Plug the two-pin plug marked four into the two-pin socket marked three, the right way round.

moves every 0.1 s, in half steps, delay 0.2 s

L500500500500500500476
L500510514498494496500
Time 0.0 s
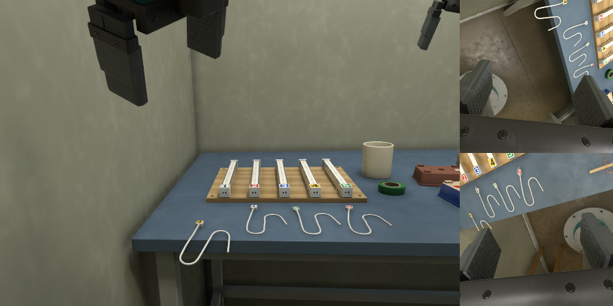C513 R596491396484593532593525473094 L488495335490584554561462570094

L500524536496486490500
L502542560496476484500
L502554580494466478500
L500562590494460476500
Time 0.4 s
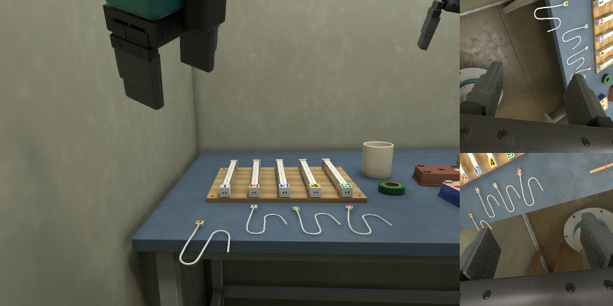C513 R596491396484593532593525473094 L488498340491585552553460575070

L500564592496456476500
L500568592498450476500
L500568590500448476500
L498568588502446476500
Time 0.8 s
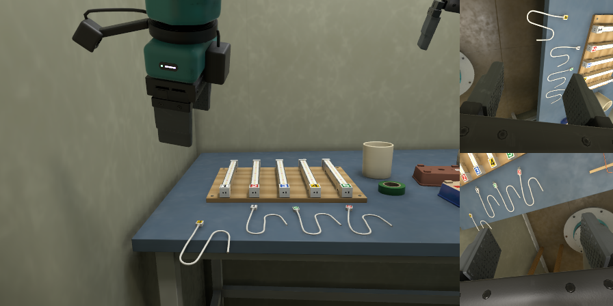C513 R596491396484593533593525473094 L488512360492589545519457588070

L496572588502442474500
L496572584504438474500
L496574584506434472500
L494576580508430470500
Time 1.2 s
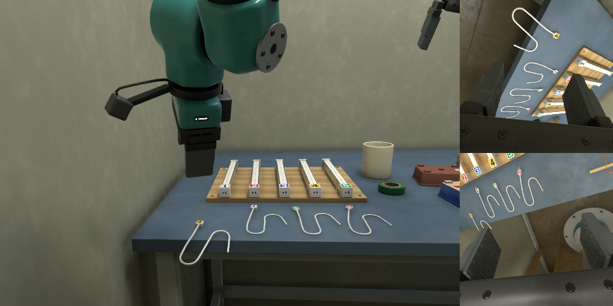C513 R596491396484593533593525473094 L488528379490591541473458587070

L492576572510428472500
L492574562510426472500
L492570552510428470500
L492558542510436474500
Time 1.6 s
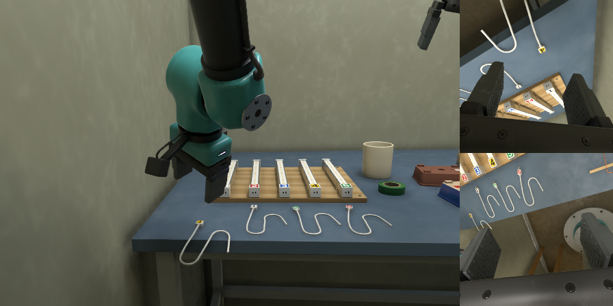C513 R596491396484593532593525473094 L488545396488591540425465556070

L492544528508450480500
L496524514506472488500
L498510506502488494500
hold
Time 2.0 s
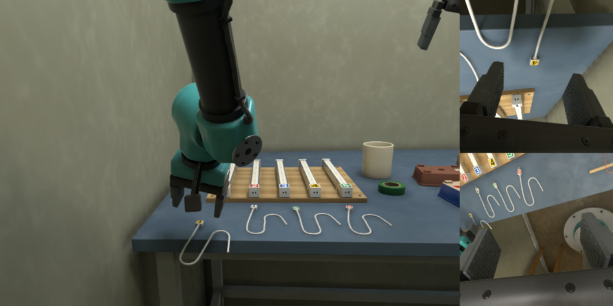C513 R596491396484593532593525473094 L486556404487591540404479517070

hold
L498500500500500502460
L496506504492500500460
L496512508486500496460
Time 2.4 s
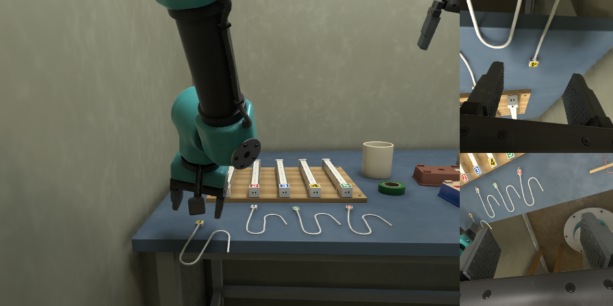C513 R596491396484593532593525473094 L486557404487591540403480515070

L500516510482500494500
L498518512478500492500
L500522514472500490460
L500524516468500490500
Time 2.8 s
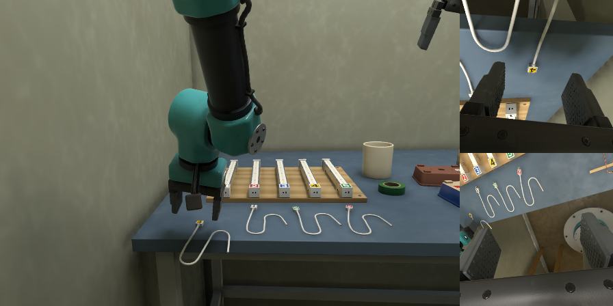C513 R596491396484593532593525473094 L485560406490595530403485516063

L498526516468500490500
L498526514472500490500
L498526512478500492500
L500522506488500496500
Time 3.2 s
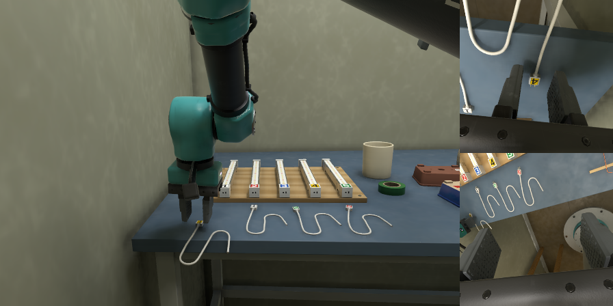C513 R596491396484593532593525473094 L485565409497600508402496519028

L500522502
L498516500
L498510500
L500504500
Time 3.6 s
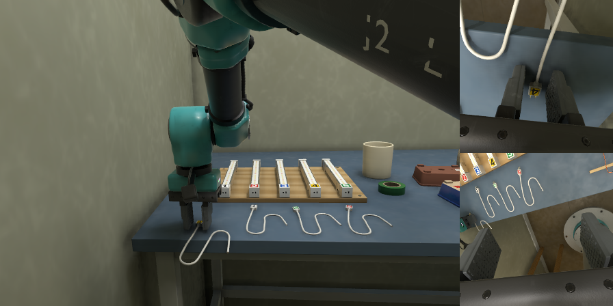C513 R596491396484593532593525473094 L485570410500600500402500519027

hold
hold
L500500500498500500473
hold
hold
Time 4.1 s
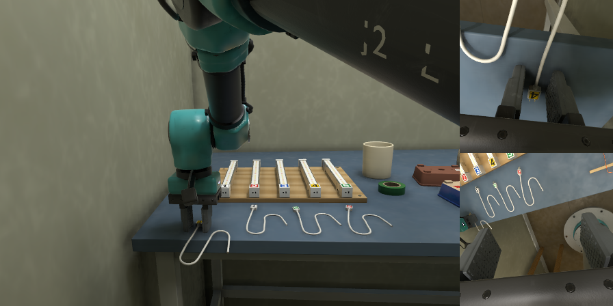C513 R596491396484593532593525473094 L484570410500600500402500519028

hold
hold
hold
L500498504
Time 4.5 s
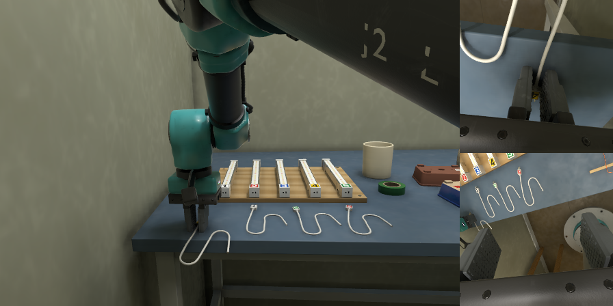C513 R596491396484593532593525473094 L484570410500600500402500519013

L504492522
L508480542502500500500
L512462558502498500500
L520446566
L530436554500498500500
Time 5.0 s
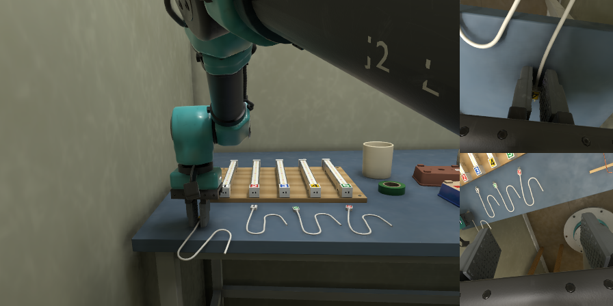C513 R596491396484593532593525473094 L485568415500600500402500519013

L540432538500496500500
L560444524
L576466514500498500500
L588486506500496500500
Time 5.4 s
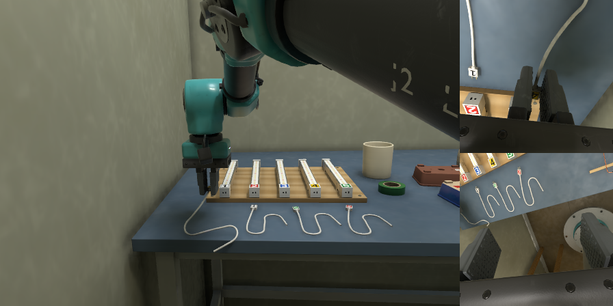C513 R596491396484593532593525473094 L492555426500600500401500516013

L596496502
L596504500500498500500
L590508502500498500500
L574520504500498500500
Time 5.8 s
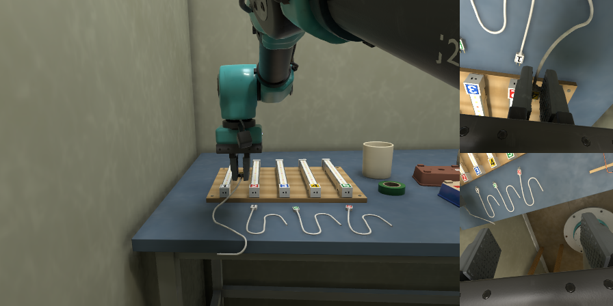C513 R596491396484593532593525473094 L510550428500600501401500514013

L558534506
L544548510
L532554512
L522546510
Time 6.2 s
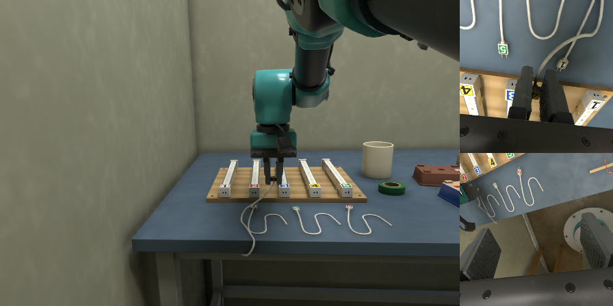C513 R596491396484593532593525473094 L527555428500600501401499513013

L514528506
L508516504
L502508502
hold
